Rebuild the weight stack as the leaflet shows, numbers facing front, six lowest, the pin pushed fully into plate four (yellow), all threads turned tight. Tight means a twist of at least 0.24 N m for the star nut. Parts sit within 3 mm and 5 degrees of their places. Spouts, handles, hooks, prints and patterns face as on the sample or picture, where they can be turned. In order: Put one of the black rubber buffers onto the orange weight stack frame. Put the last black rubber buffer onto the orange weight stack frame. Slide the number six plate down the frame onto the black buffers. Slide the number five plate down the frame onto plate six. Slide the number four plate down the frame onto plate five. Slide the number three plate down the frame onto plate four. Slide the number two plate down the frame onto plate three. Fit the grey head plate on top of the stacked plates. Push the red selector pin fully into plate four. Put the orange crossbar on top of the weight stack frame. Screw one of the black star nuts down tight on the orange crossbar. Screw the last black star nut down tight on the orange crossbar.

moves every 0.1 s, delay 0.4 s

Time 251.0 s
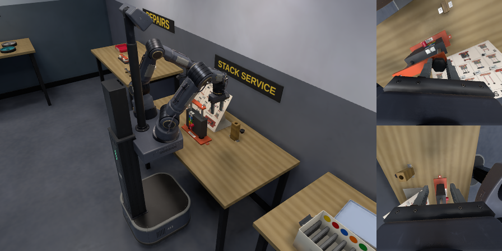C535 R544715592499600501417500445055e513623528 L504721651500600500499500600034e453621609

L498500499500555500500
L498500499500554500500
L498500499500555500500
L498500499500556500500
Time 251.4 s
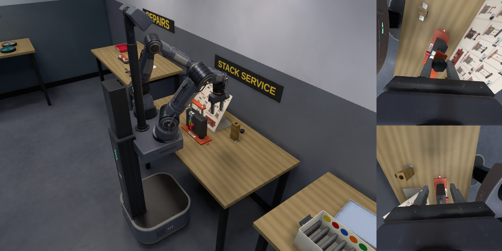C535 R544715592499600501417500445055e513623528 L504721652500600500574500567034e448616623

L498500499500555500500
L498500499499554500500
L497500499500554500500e497500517
L497500499500555500500
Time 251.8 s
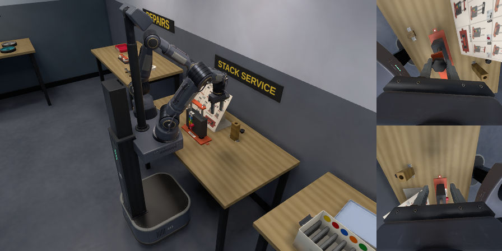C535 R544715592499600501417500445055e513623528 L505721652500600501600500505034e446614631

L497500499500554501500
L497500499500554501500
L497499499500554501500
L497499500500555501500
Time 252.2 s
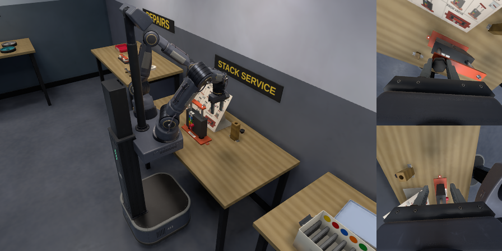C535 R544715592499600501417500445055e513623528 L505721652501600501573500431034e444614640

L497499500500554501500
L497499500501556501500
L497499500501556500500
L497499500501555500500e499502510
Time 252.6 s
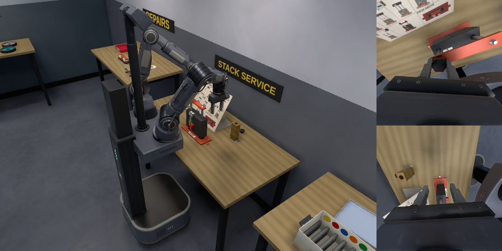C535 R544715592499600501417500445055e513623528 L505721651501600500493500400034e442614649

L497499500501554500500
L497499500501555500500
L497499501501555500500
L498499501500555500500
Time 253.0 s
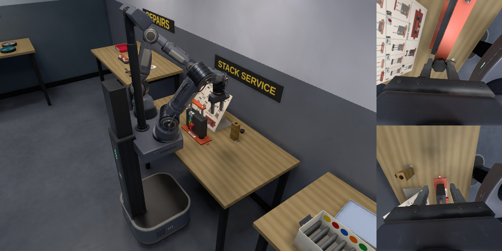C535 R544715592499600501417500445055e513623528 L505721651500600500429500429034e442615654

L498499501500555500500
L498499501500555500500
L498499501500554500500
L498499500500554500500e499503508
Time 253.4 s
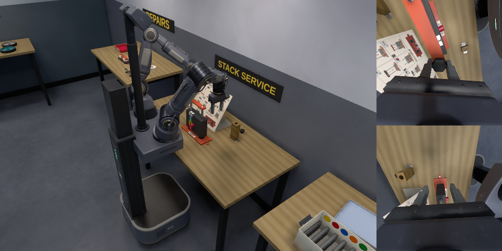C535 R544715592499600501417500445055e513623528 L505721651500600500400500510034e441617660

L498499500500554500500
L498499500500555500500
L498499500500544500500
L498499500500522500500
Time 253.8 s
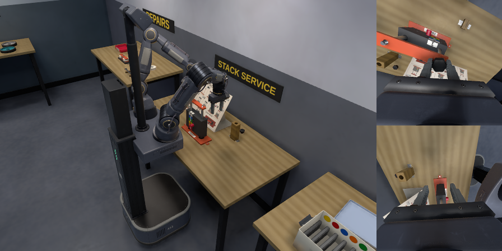C535 R544715592499600501417500445055e513623528 L504722651500600500438500578034e441619664

hold
hold
L498499500500500500510
L498499500500500500509
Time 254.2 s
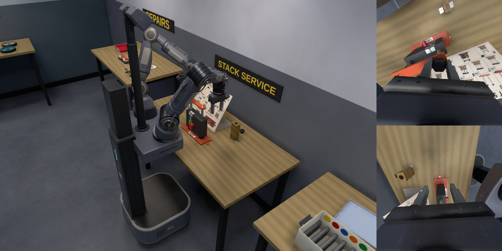C535 R544715592499600501417500445055e513623528 L504722651500600500497500600034e441620667

hold
hold
L500500500500496500500
L500500500500477500500
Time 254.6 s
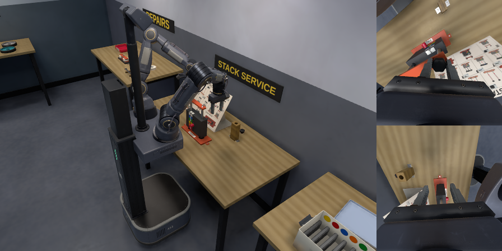C535 R544715592499600501417500445055e513623528 L504722651500600500503500600043e441620668

L499500499500457500500
L499499499500447499500
L499499500500446500500
L499499500500446500500
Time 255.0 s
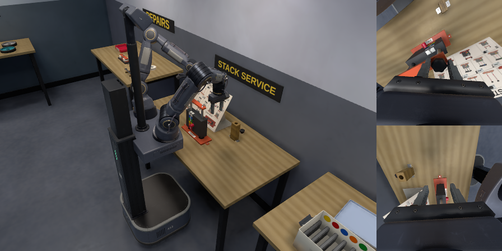C535 R544715592499600501417500445055e513623528 L504722652500600500489500599043e441620667

L499500500500445500500e501496486
L498500500500445500500
L499499499500445500500
L499499500500445500500
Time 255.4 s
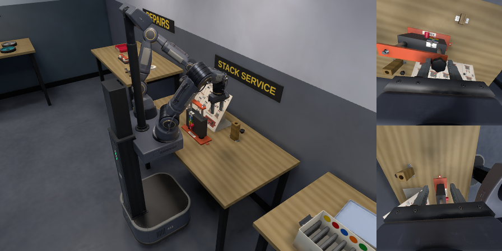C535 R544715592499600501417500445055e513623528 L504721652500600500429500571043e441618664

L499499500500446500500
L499500500500445500500
L499500500500445500500
L499499500500445500500e503496485
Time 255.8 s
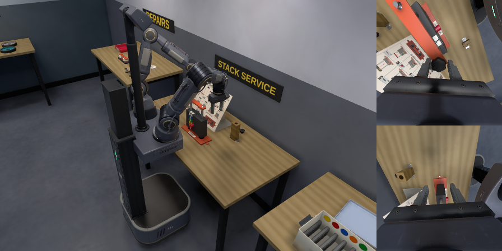C535 R544715592499600501417500445055e513623528 L504721651500600500400500498043e441617659

L499499499500445500500
L499499499500444500500
L498500500500446500500
L498500500500446500500
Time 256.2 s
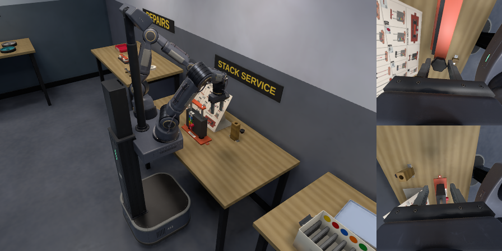C535 R544715592499600501417500445055e513623528 L504722652500600500439500421043e442615653

L499500500500445500500
L499499500500444500500
L499499500500445499500e503499480
L499499500500445499500
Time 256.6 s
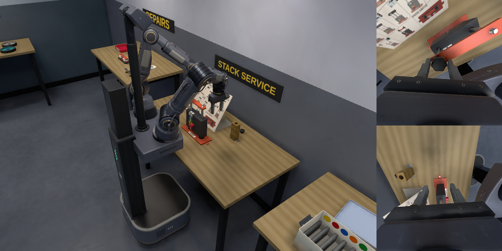C535 R544715592499600501417500445055e513623528 L504722651500600500504500400043e443614648

L499500500500445500500
L499500500500445500500
L499500500500444500500
L499499500500444500500
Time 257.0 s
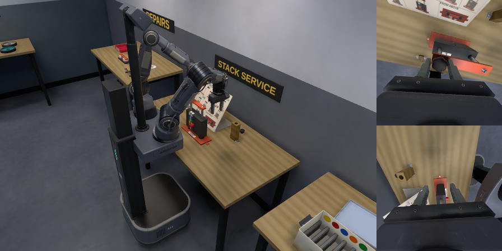C535 R544715592499600501417500445055e513623528 L504721651500600500581500441043e444614639

L499499500500445500500
L498500500500445500500e507505473
L498500500500446500500
L499499500500446499500
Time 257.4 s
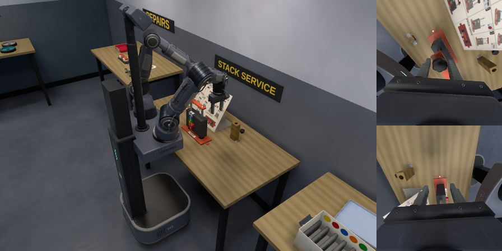C535 R544715592499600501417500445055e513623528 L504722651500600500600500507043e446614632

L499499500500445499500
L498500500500446500500
L499500500500450500500
L499499500500467500500
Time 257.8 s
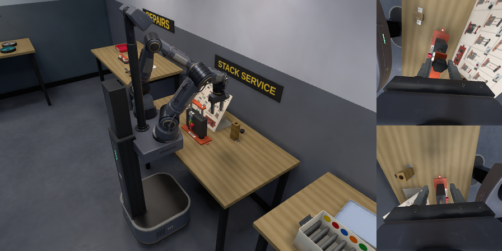C535 R544715592499600501417500445055e513623528 L504722651500600500564500577043e449616622

L499499500
hold
hold
L499500500500500500487
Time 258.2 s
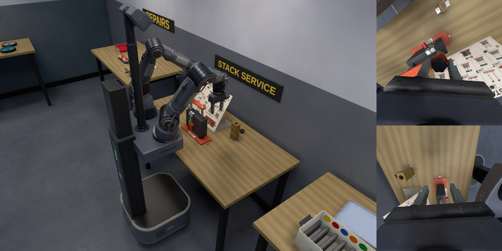C535 R544715592499600501417500445055e513623528 L504721651500600500495500600043e452620610

hold
hold
hold
hold
hold
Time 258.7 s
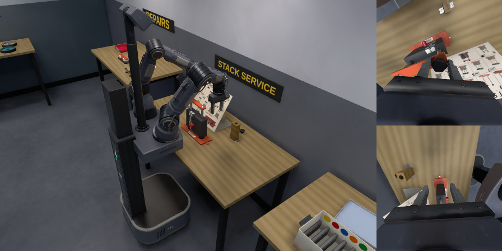C535 R544715592499600501417500445055e513623528 L504722651500600500491500600043e453621609

L498499500500512500494
L498500500500533500500
L498500500500549500500
L498500500500556500500
L498500500500556500500
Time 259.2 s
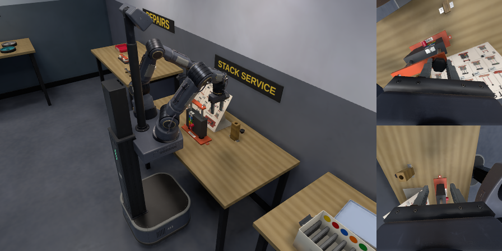C535 R544715592499600501417500445055e513623528 L504722651500600500492500600034e453621610

L498500499500555500500
L498500499500555500500
L498499499500556500500
L498499499500556500500
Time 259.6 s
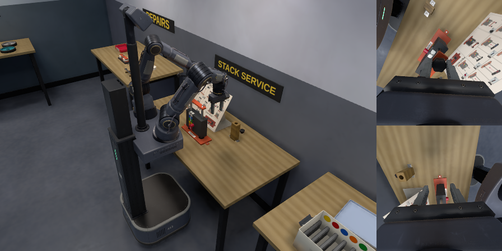C535 R544715592499600501417500445055e513623528 L504722652500600500549500587034e450617618

L498499499500556500500e495498521
R498499500 L498499499500556500500
L498499499500555500500
L497499499500556500500
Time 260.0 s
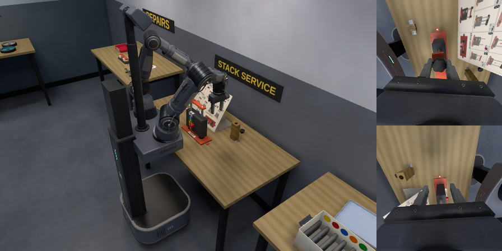C535 R544715592499600501417500445055e513623528 L505722652500600500599500517034e446614632

L497499499500555500500
L497499499500555500500
L497499499500556500500
L497499499500556500500
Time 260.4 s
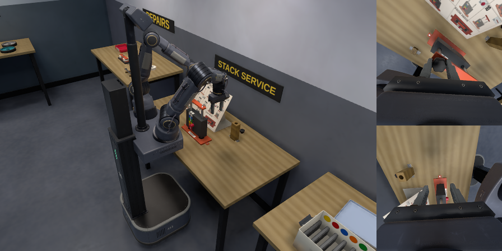C535 R544715592499600501417500445055e513623528 L505722652500600500580500440034e444614640

L497499500500556500500
L497499500501555500500e499502511
L497499500501556500500
L497499500501556500500
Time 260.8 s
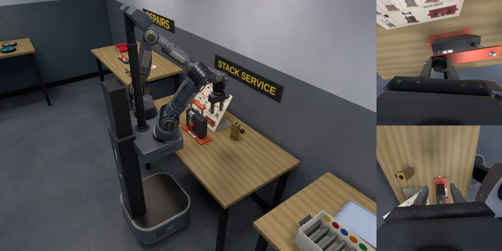C535 R544715592499600501417500445055e513623528 L505722651501600500523500403034e443614646

L497499500501556500500
L497499500501556500500
L497499500501555500500
L497499500501556500500
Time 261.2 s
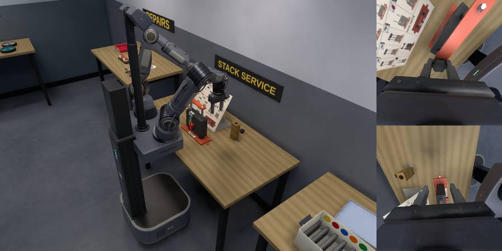C535 R544715592499600501417500445055e513623528 L505722651500600500447500415034e442615652

L498499500501556499500
L498499500500556499500
L498499500500556500500
L498499500500556499500e499503509
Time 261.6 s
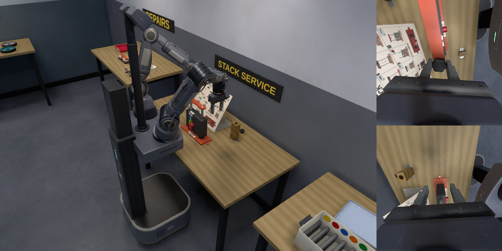C535 R544715592499600501417500445055e513623528 L505722651500600500402500479034e442616658

L498499500500555499500
L498499500500555500500
L498499500500556500500
L498499500500544500500
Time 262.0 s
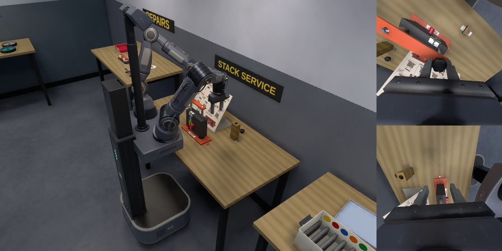C535 R544715592499600501417500445055e513623528 L504722651500600500424500565034e441618664

L498499500500522500500
hold
hold
L498499500500499500510
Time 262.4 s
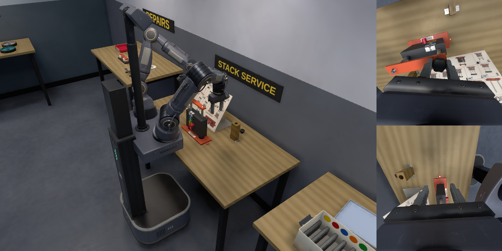C535 R544715592499600501417500445055e513623528 L504722651500600500492500600034e441620668

L498499500500499500509
hold
hold
hold
hold
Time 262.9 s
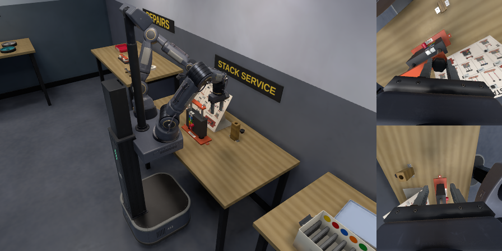C535 R544715592499600501417500445055e513623528 L504722651500600500503500600034e441620668

L500500500500496500500
L500500500500478500500
L499499500500458500500
L499499500500447499500
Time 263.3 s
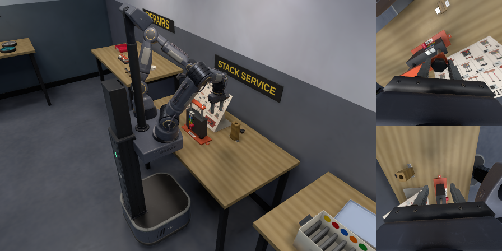C535 R543715592499600501417500445055e513623528 L504722651500600500503500600043e441620668

L499499499500444499500
L498500499500444500500e501495486
L499500500500445500500
L499499500500446500500
